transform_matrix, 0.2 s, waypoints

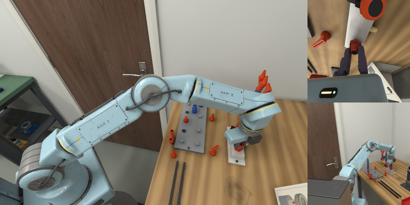R 671 -298 72, -1 -1 -100, 93 -38 -1, 18. Camera 263 -406 633, 35 64 -69, 81 -57 -12
matrix: 0.376 0.926 -0.010 0.671 0.926 -0.377 -0.009 -0.298 -0.012 -0.006 -1.000 0.072; gripper: 0.018

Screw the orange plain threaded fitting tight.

matrix: 0.737 0.676 -0.006 0.670 0.676 -0.737 -0.008 -0.300 -0.010 0.001 -1.000 0.072; gripper: 0.000
